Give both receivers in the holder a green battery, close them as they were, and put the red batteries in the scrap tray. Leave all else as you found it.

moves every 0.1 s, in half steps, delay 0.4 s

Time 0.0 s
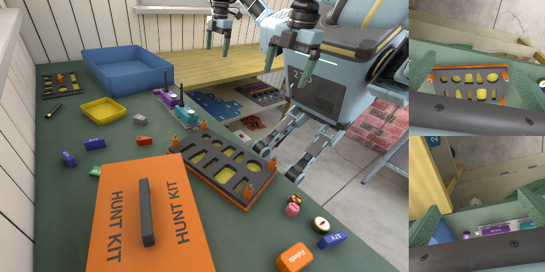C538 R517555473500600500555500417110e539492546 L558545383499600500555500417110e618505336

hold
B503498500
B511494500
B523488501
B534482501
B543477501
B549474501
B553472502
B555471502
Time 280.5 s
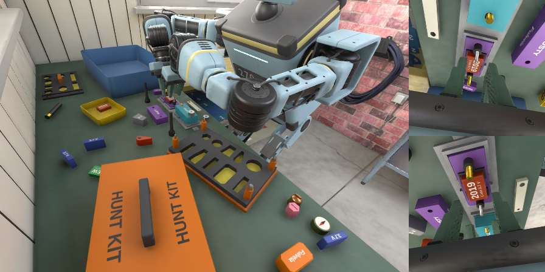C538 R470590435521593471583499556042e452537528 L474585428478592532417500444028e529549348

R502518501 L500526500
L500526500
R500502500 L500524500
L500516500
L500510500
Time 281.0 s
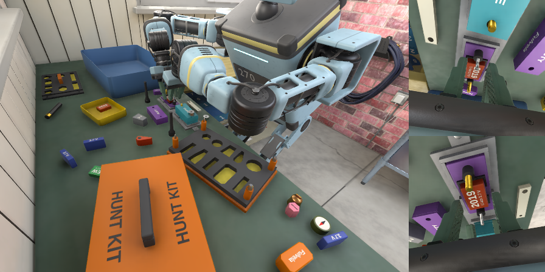C538 R471595436520594471583499555042e452537528 L474590428477592532417499444028e529553348

hold
hold
hold
R500500500500500500460 L500500500502500501472
R500500500500500500460
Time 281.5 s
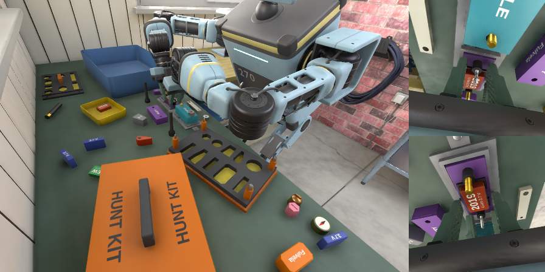C538 R471595436520594471583499555042e452538528 L474595428477592532417499444028e530555348

R500500500500500500463
hold
hold
hold
hold
hold
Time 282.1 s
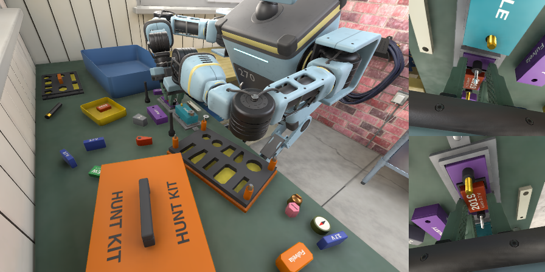C538 R471595436520594471583499555028e452538528 L474595428477592533417499444028e530555347

L502502501
L502506501
L502508501
R500496500
R500492500
R500486500
R500484500
R500484500
R500486500
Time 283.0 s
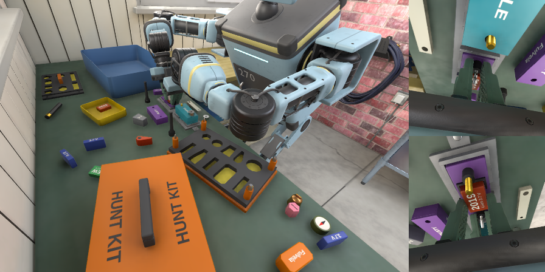C538 R471595436520594471584499555028e452537528 L474595428477591533417499444012e530555347

hold
hold
hold
L502508501499500497533
hold
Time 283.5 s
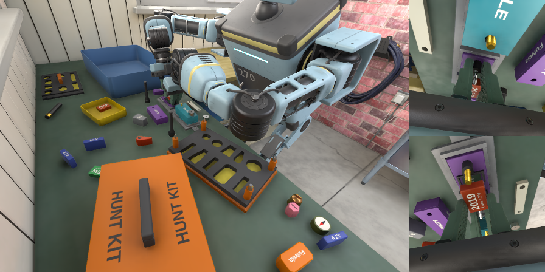C538 R471591436520594471583499555028e452536528 L474595428477591533417499444012e530555347

hold
hold
hold
hold
R498492499 L499494497
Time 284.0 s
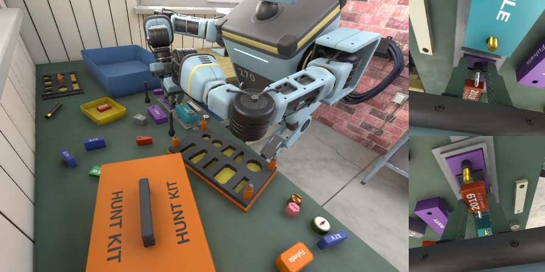C538 R471591436520594471583499555028e452536528 L474595428478592533417500444041e530556348

R496474498 L499476497
R479464488502510501500 L500452496
R452468474504526500500 L506432492
R426478460506544501500e488480464 L522432470498500499500
R408494450507564503500e486480452 L542448440496500498500e532466448
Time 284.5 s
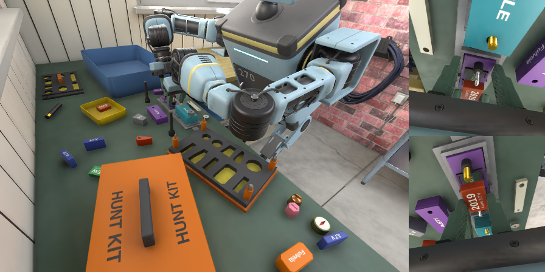C538 R470588436520594471584499555028e452535528 L474593428478592533417500444045e530554347

R400506445506578505500e485486445 L558466419494500495500e549472434
R398510444505582504500e487492442 L566480411492500494500e558482434
R397512446500584504500e488496442 L569490408490500493500e564488434
R396512447495584506500e490498439 L569492408489500491500
R402510450491574505500e493500442 L569490408489502491500
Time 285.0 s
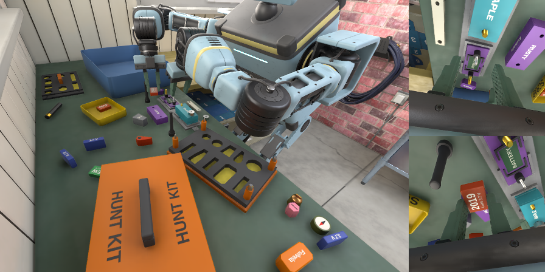C538 R450584425505596471600498510028e449531517 L483578416479593530417499444045e536546337

R411510454491556505500e495504443 L569490408486502492500
R431512463494536504500e497508457 L569490408486500492500
R460518478497518503500e498512471 L569490408489500491500
R481516489e499506487 L570490406489500491500
Re500502496 L570490406489500491500
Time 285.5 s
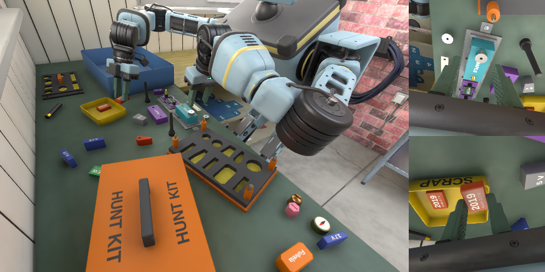C538 R423587410481594473582500443028e446530501 L502574391485597520417499444045e555542321

R500502500500500500500 L569490408489500491500
L569490408487500490500
L569490408487500490500
L567488407488500492500
L566490411492500494500
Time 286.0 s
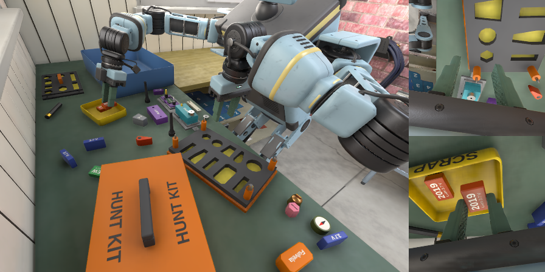C538 R417590407478594473577500437028e446532497 L521572366492599510417499444045e580539311

L563490417494500495500
L549496434
L529506458e550496507
L513510480499500497500
L505506494
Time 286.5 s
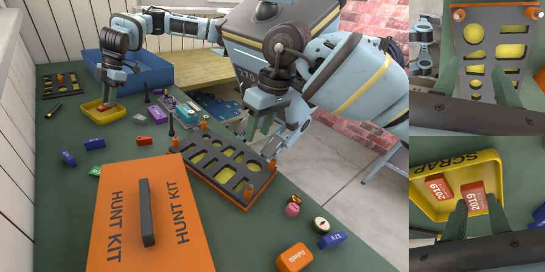C538 R417590407478594473578500437028e446532497 L540569341499600501417499444045e606538309

hold
hold
hold
hold
hold
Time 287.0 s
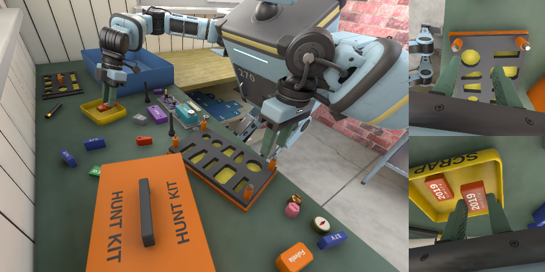C538 R417590407478594473578500437028e446532497 L544570335500600500417500444045e613538310

hold
L499500502
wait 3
R498510499
R497520497
R499526497
R498526499500502500500
R500526500
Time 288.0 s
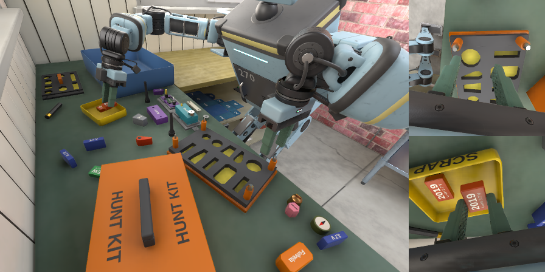C538 R417590407478594473578500437028e446532497 L544570335500600500417500444045e613538310

R500524500
R500518500
R500510500
hold
R500502500
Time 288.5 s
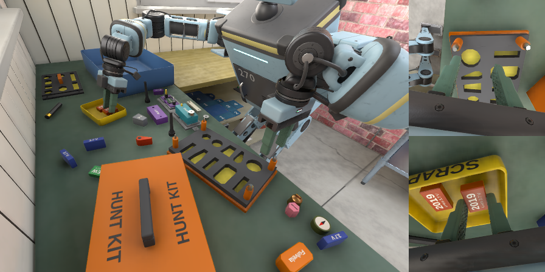C538 R417597407478594473577500436028e446536496 L544570335500600500417500444045e613538310

hold
hold
R500502500500500500511 L498500499500500500497
hold
L500500500
hold
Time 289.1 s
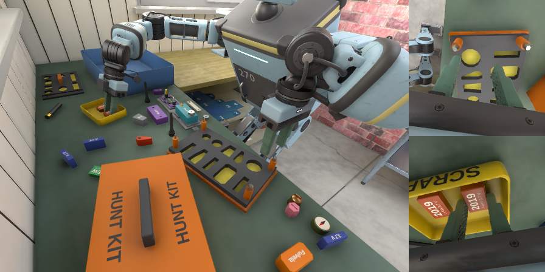C538 R417599407478594473577500436028e446537496 L544570335500600500417500444045e613538310

R500492500 L495494496500498500500
R500476500 L487486490499496502500
R506454507503494499500e501474507 L469482475498486504500
R516432523506486501500e504460526 L445482456499468506500
R527426543510474502500e504458539 L428484441499448508500
R540436562517460501500 L421484436500434511500
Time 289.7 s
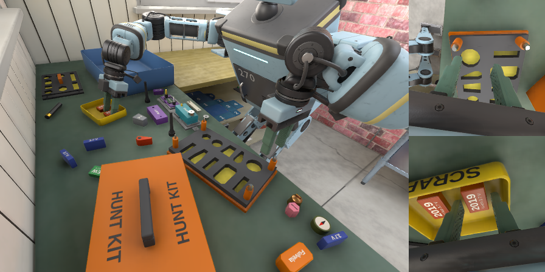C538 R417598407478594473577500436039e446536496 L543569335500600500418500443042e612538309

R550450575522450501500 L417484435501426513500
R554458581522446501500 L414484433502422514500
R556468586522444501500 L414484433504422515500
R559476590522442499500e517486565 L416484432504424515500
R559478588519440496500e520490564 L421484436505434513500e442488507
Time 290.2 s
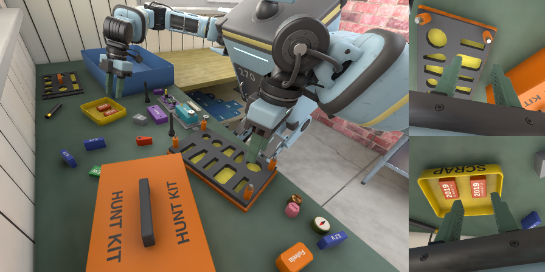C538 R424581418483596478590506457039e447527507 L526564321493600499450495414042e600536308

R559480588518442495500e521498562 L429486442504450511500e446484509
R560482590518442495500e524498563 L445492456503468508500
R560482590517442492500 L467506472500484504500
R557482584514450493500 L482510486
R551484577510466493500
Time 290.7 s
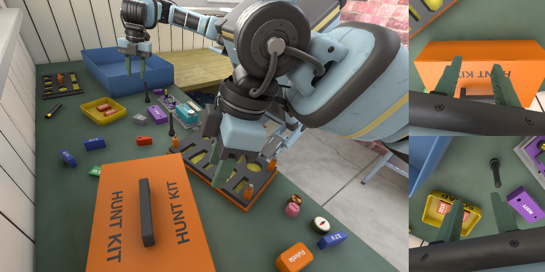C538 R440573441492599489599509512039e452524525 L504560303482598496515499401042e583534310

R540492562506480496500
R525504537503490497500
R512508518
R504506506
hold
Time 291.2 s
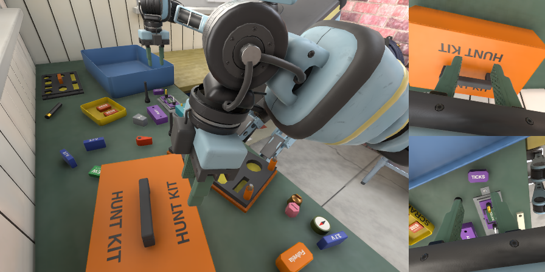C538 R455568464500600499585501553039e460526541 L497560297480598495525500403042e579534311

hold
hold
B500501496
B500503485
B500506470
B500509456
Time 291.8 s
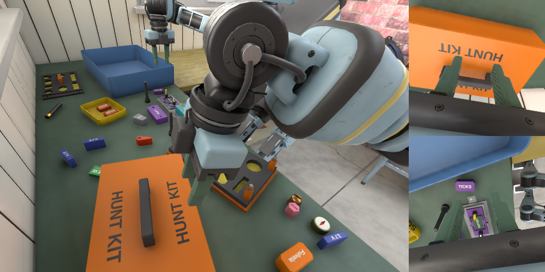C538 R457569468501600500584499555039e461527543 L497560298480598495525500403042e579534311

B500512444
B500514436
B501514432
B501514431
L498500500 B501513434
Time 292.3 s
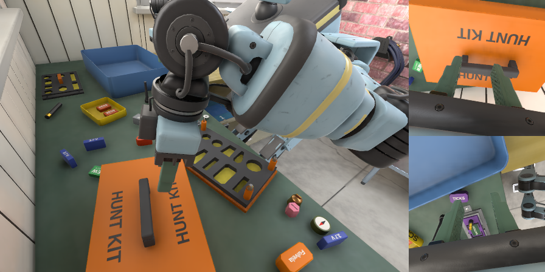C538 R462569480501600500590499544039e475527555 L480560306480598497513500401042e563534309

B500512442
B500510453
B500507466
B500504481
hold
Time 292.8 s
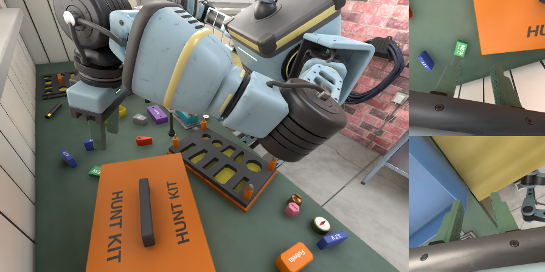C538 R475569503501600499598499520039e507527571 L449560330480598503487500401042e530534312

hold
hold
hold
L494516498
L488534496
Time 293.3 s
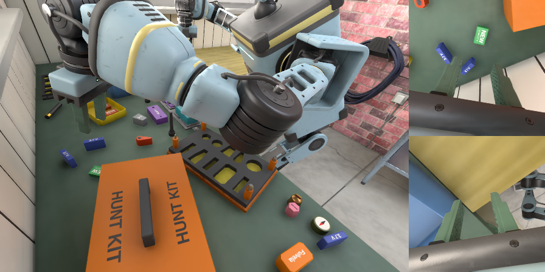C538 R480569508501600500599499513039e516527574 L442560337480598504481500402042e522534313

L480562495
L474584493
L476592495
L482586497
L490562496
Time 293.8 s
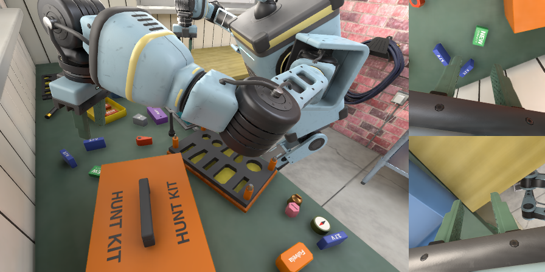C538 R480569508501600500599499513039e516527574 L439568336480598504481500402042e521538314

L496538498e500508500
L500518500
hold
hold
L500516502
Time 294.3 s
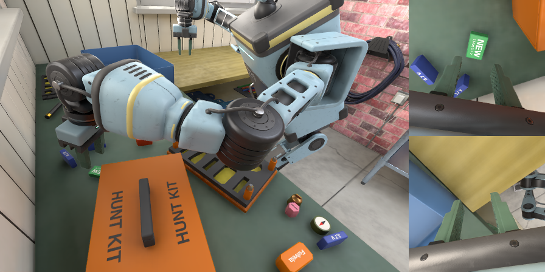C538 R480569508501600500599499513039e516527574 L435587335480598504481500402042e520545315

L502534504500500498500
L502544504
L500542502500498500500
L500530502
L500516502
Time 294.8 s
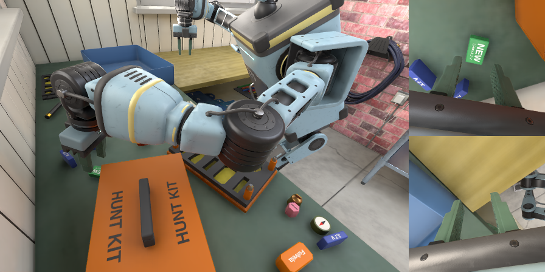C538 R480569508501600500599499513039e516527574 L435591336480598504481500402042e520547315

L500506500
hold
hold
L500500500500500500460
L500500500500500500460
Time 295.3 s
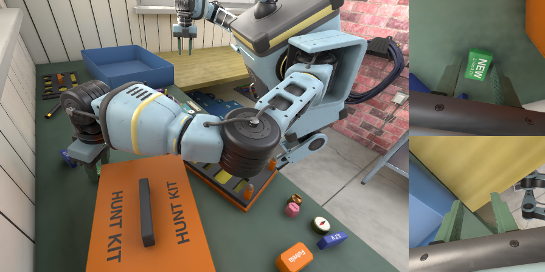C538 R480569508501600500599499513039e516527574 L435599336480598503482500402042e520550315

L500500500500500500466
hold
L500496500
L500482500
L500466502
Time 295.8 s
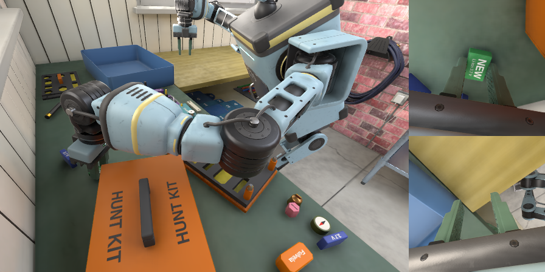C538 R480569508501600500599499513039e516527574 L435599336480598503482500402028e521550315

L505450516500502500500
L511442538500504500500
L520452567500508500500e494478502
L529468591500516498500
L533480603498524496500
L533486605498528496500
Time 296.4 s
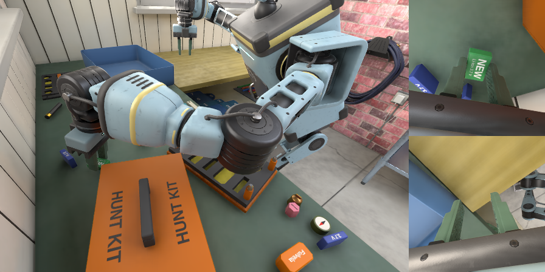C538 R480569508501600500599499513039e516527574 L436588340480598504480500402028e520547315

L533488605500532498500
L533488607500534498500e473492527
L533490607500534498500
L533488605500534498500
L533488605500534498500
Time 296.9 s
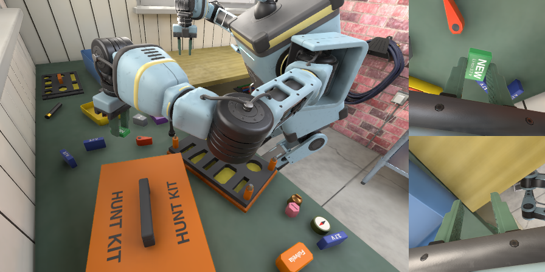C538 R480569508501600500599499513039e516527574 L445582367483598506459499409028e515545320

L533488605500534498500
L533488605502534498500
L533486605502534500500e464490559
L533486605502534500500e466488563
L533488605502534500500e466490571
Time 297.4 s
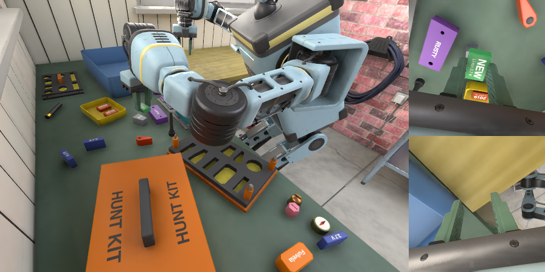C538 R480569508501600500599499513039e516527574 L454579397488599510431499427028e505544331

L531490605502534500500e468492575
L531488605502534500500e472492577
L533486605504534502500e476492579
L533488605504532502500e481492583
L533488605502528502500e485490587
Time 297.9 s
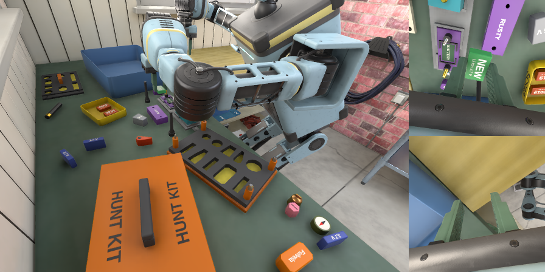C538 R480569508501600500599499513039e516527574 L463576426492599515412500453028e496541349

L533488603502524502500e491488586
L531490599502518500500e497488582
L527492589502512500500
L518502561
L511508534
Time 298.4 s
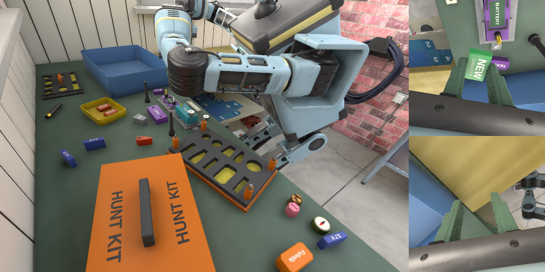C538 R480569508501600500599499513039e516527574 L473573456496598518402499481028e491539373

L504508514
hold
hold
hold
B500499504
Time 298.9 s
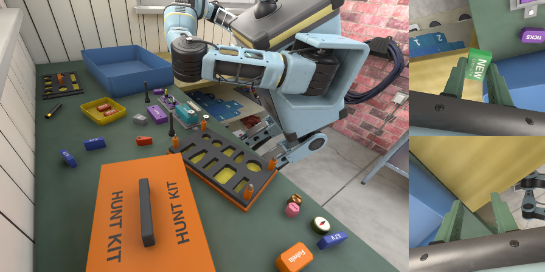C538 R480569508501600500599499513039e516527574 L477573471497598519401499486028e491538386

B500497515
B500494530
B500491545
B500488556
B500486564
B501485568
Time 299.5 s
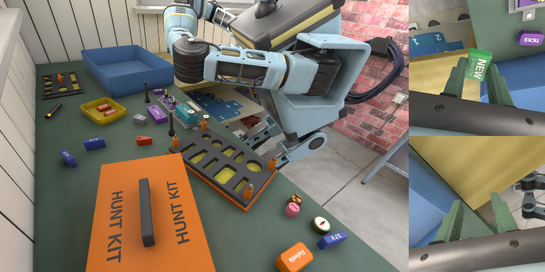C538 R477569504501600500598499518039e510527572 L476573467496598519402499481028e494538383

B501486569
L500500500 B501487565
B500488557
B500490546
B500493533
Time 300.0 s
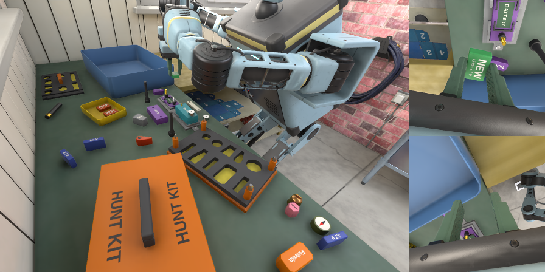C538 R464569483501600500591499541039e479527557 L471573447491598517409499458028e509538370

B500497518
hold
hold
hold
hold
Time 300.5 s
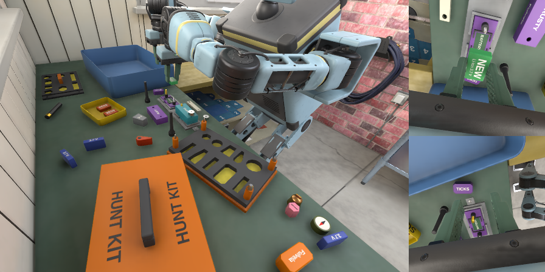C538 R458569468501600500584499555039e462527544 L471573434489598516417500444028e521538364

hold
hold
L496516505
L489538510
L485564513502500501500
L488580512
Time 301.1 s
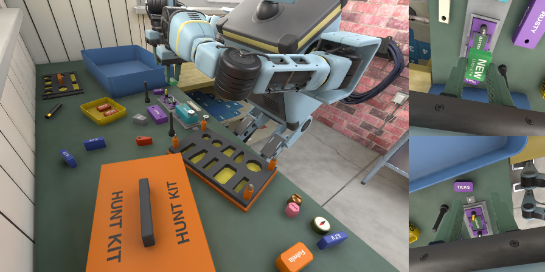C538 R458569468501600500584499555039e462527544 L472573433489598516417499444028e521538364

L493568506
L499542502
L501520498
hold
hold
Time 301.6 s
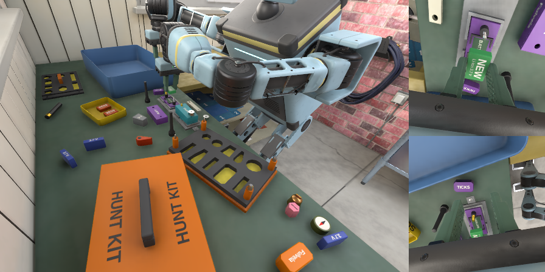C538 R458569468501600500584499555039e462527544 L469588436489598516417500444028e521547366

hold
L499502502
L497504501498500499500
L498508499
L500508500
L500506500
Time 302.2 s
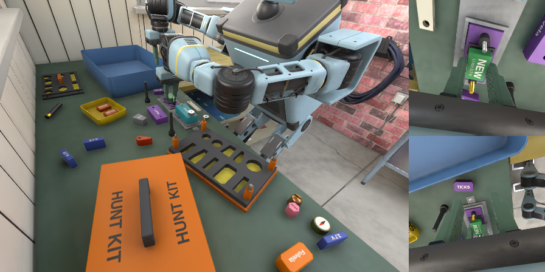C538 R458569468501600500584499555039e462527544 L469592436488598516417499444028e521549366

L500504500
L500504500
hold
hold
hold
L499502502
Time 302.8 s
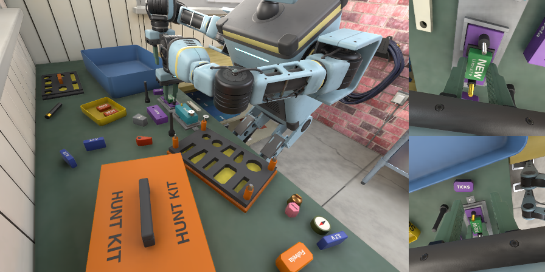C538 R458569468501600500584499555039e462527544 L468593436489598515417499444028e521549366

hold
hold
hold
L500502500
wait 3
L500506500
L500512500
